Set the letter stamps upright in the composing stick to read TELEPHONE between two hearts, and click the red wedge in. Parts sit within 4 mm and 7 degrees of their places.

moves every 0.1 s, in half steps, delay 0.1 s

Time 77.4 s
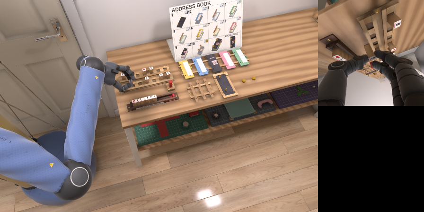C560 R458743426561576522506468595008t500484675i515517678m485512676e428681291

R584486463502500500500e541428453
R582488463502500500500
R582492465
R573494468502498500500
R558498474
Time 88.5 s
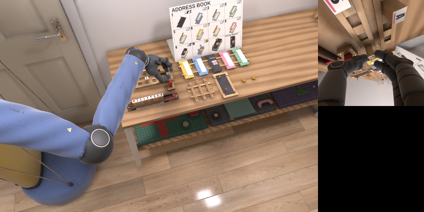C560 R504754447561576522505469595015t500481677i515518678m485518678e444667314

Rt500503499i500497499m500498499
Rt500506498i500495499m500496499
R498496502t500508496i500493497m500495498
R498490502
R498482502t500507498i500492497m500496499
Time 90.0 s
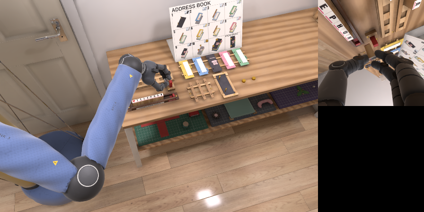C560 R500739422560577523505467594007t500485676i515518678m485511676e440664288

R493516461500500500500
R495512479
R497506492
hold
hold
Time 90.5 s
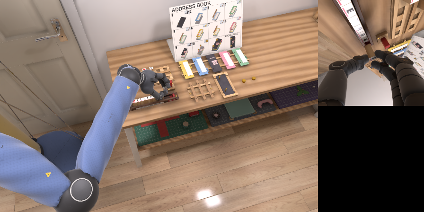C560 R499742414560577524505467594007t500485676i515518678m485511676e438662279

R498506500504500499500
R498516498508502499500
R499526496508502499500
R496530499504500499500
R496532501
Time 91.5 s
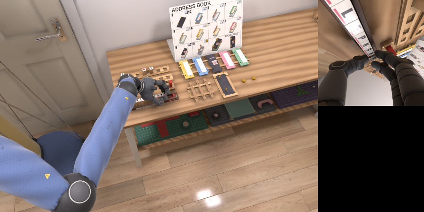C560 R499754413561575526506463593007t500485676i515518678m485511676e436664277

R496504501
hold
R498498502i500490497
hold
hold
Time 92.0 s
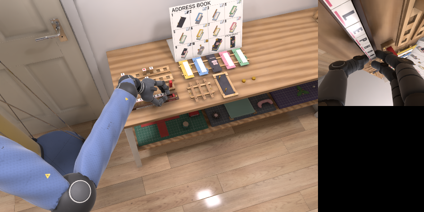C560 R499755413561575527506463593007t500485676i515518678m485511676e436664277

Rt500503499i500495498
R498496502t500501500i500500499
R498494502t500498500i500502500m500502500
R498492502t500497500i500503500m500503500
R498488500t500496500i500503500m500505500
R498482500t500491500i500507500m500510501
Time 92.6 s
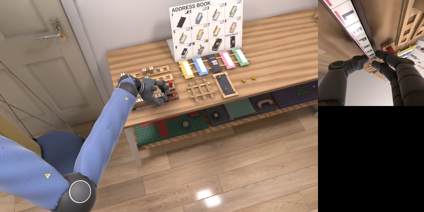C560 R499755413560575527506463593009t500484676i515519678m485512676e436664277

R495466503t500491501m500511502
R490452513m500510502
R475450537498500500500t500496500
R455458562496500499500t500498500e509518554
R445470579m500502500e506530574
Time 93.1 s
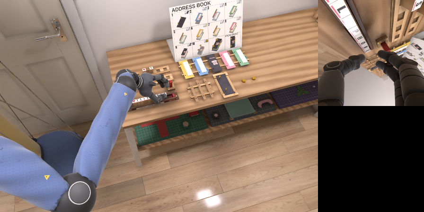C560 R497746416561575527505463593030t500473677i515526678m485525678e436664278

R444480583496502499500e501538581
R440492583496500501500e495542584
R440496583496500499500
R440506581494500499500
R443510579
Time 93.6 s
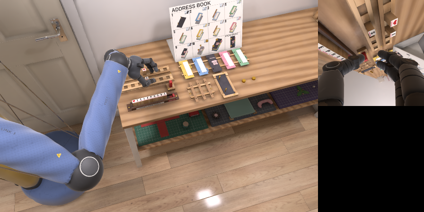C560 R484742435560576525505465594032t500472676i515527678m485526678e436674298

R450518568496500499500e490526571
R460524553e498510556
R475524533e504500533
R488520514e504494513
R495510503500500500500e505492505
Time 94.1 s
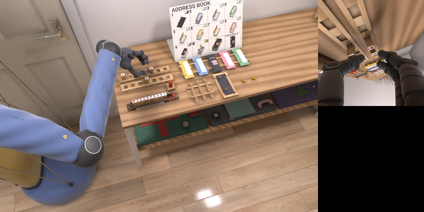C560 R472747452561576522505469595032t500472676i515527678m485526678e434681315

hold
hold
R495514503t500504500i500495500m500496500
R495528503t500511500i500488500m500489500
R495526503t500502499i500497499m500498499
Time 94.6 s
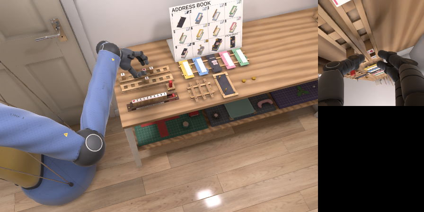C560 R471750453561576522505469595031t500473676i515526678m485526678e435679316

R496514501t500502500i500497500m500498500
Rt500504500i500496500m500496500
Rt500503501i500496500m500497501
Rt500504500i500495500m500496500
Rt500501500i500498500m500499500
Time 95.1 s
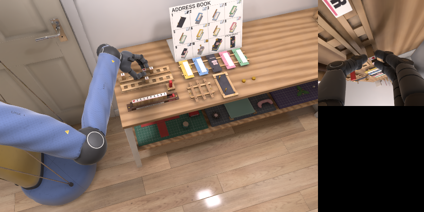C560 R471754454561576522505469595015t500481676i515518678m485519678e436678317

R500490502t500504499i500496499m500497499
R500480502t500507497i500494497m500495498
R500462498t500508497i500493497m500494498
R503448492t500508497i500492497m500495498e483518490
R522442471m500497499e487510474
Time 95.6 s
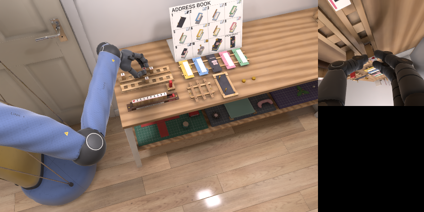C560 R471752454561576522505469595010t500483676i515516678m485515677e435680316

R545446450500500500500e498496453
R557462435t500506498i500491497e511478437
R565478426502500500500e516464427
R565488426e521456424
R565494424e519454424
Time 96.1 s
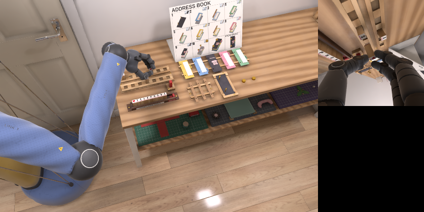C560 R481740442560577523505468595007t500484676i515517678m485511676e434678303

R565498426e514454427
R562504430502500500500e508458430
R553506439e504466440
R541508449e501474452
R527508467e500484468
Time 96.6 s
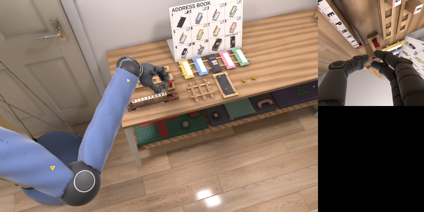C560 R498740422560577523506467594007t500484676i515517678m485511676e437667285

R519506480
R507504493
hold
hold
R498506500504502499500
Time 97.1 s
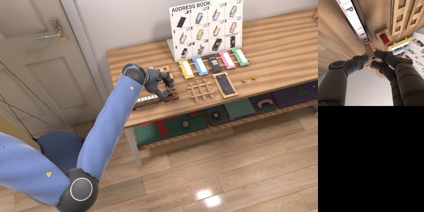C560 R504742415560577524505467594007t500484676i515517678m485511676e437665280

R498516498508502499500
R498526498506502499500
R498528500
R495532503
R494532501
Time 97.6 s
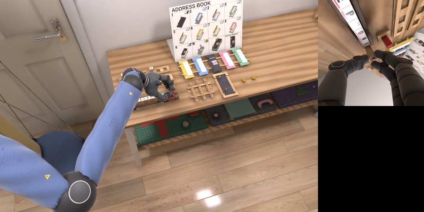C560 R504747415561575526507463593007t500484676i515517678m485511676e435666279

R494526499
R494520499e500498500
R494512501
R496504501
R496504501
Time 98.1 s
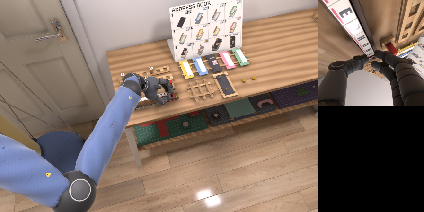C560 R503754414561575526506463593007t500484676i515517678m485511676e435667279

hold
hold
R498500500t500505498i500490496
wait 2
Rt500504499i500492497
R498496502t500501500i500497499
Rt500499500i500501500m500501500
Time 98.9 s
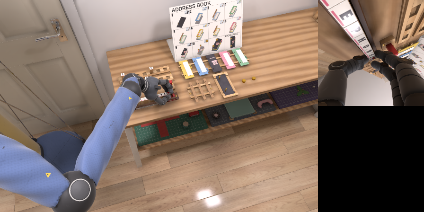C560 R503755415561575526506463593007t500484676i515517678m485511676e435667279

R498494502t500498500i500502500m500502500
R498490500t500497500i500503500m500504500
R498480502t500496500i500504500m500505500
R497464504t500491500i500508500m500511501
R499452510m500511502
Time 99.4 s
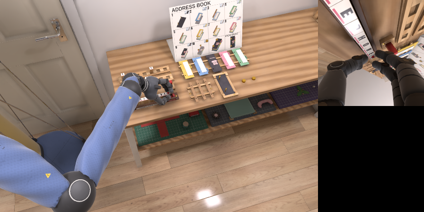C560 R503754414561575526506463593012t500481676i515520678m485513676e435667279

R505456537496500499500t500494500m500509502
R511470566492500499500i500502500e524506572
R512492574492498499500m500503501e523508584
R509506564492500499500t500499501e516508573
R504510543494500499500
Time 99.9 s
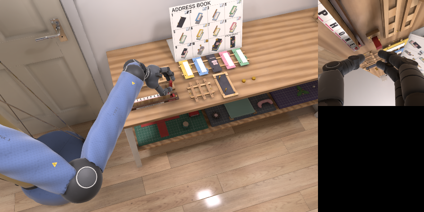C560 R505745424561576524506466594030t500473676i515527678m485525678e439667290

R500506526
R498502512
hold
hold
hold
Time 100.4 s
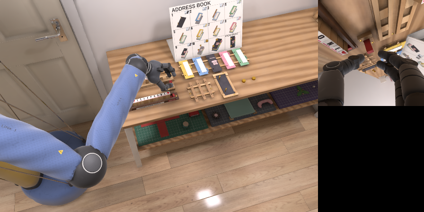C560 R507748432561576522505469595032t500472677i515527678m485526678e440669298

hold
R498512502t500505500i500495500m500496500
R498526502500502500500t500512500i500488500m500489500
R496526501t500504498i500497499m500497499
R496512501t500503500i500497500m500498500
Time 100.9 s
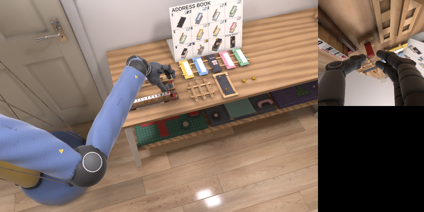C560 R507752432561576521506469595019t500479677i515521679m485521678e440669298

R498502502t500501500i500499500m500499500
Rt500506499i500495499m500496499
Rt500503500i500497500m500497500
Rt500501500i500499500m500500501
R498490500t500502499i500498499m500499500
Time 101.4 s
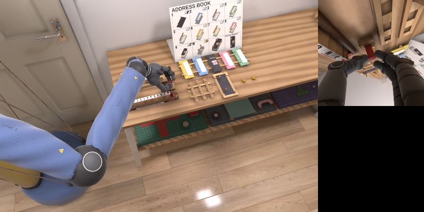C560 R506753432561576521506469595013t500482676i515518678m485518677e439670299

R498482500t500506497i500495498m500496498
R498466500t500508497i500493498m500494498
R499452494i500494498e503494492
R500444470e500488468
R502446444502500502500i500492497m500498499e496482443
